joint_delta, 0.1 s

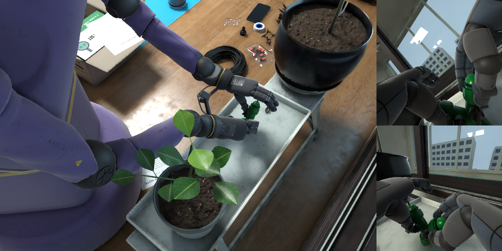R joints 40 -1 -47 57 -60 -32 136, 634 -9 308, 42 51 -75, 86 -50 13, 23, tips 16 19 105, 26 57 106, 7 57 106. L joints 48 1 -40 41 14 19 2, 684 32 322, 55 -31 -77, -67 39 -64, 83, tips 14 10 104, 26 -92 107, 7 -92 107. Torso joints 18. Camera 469 -494 1056, 0 55 -83, 100 -8 -5

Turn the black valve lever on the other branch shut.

R499500500495498501503485t498532488i500478489m500489497 L503495498483499513501500t501502500i500500500m500500500
